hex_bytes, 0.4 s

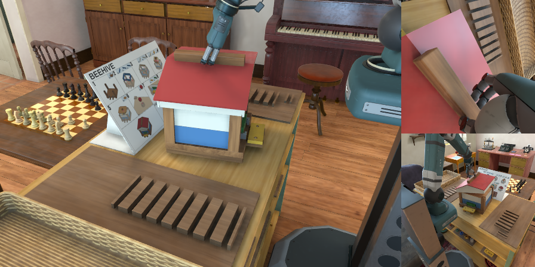R 32 290 950, -25 71 66, -35 57 -75, 20, tips 16 48 119, 24 82 102, 5 85 108. Base. Camera 611, 0 53 85, 100 0 0

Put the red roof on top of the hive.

82482A839800800800F24800800800800800800800800800800800800
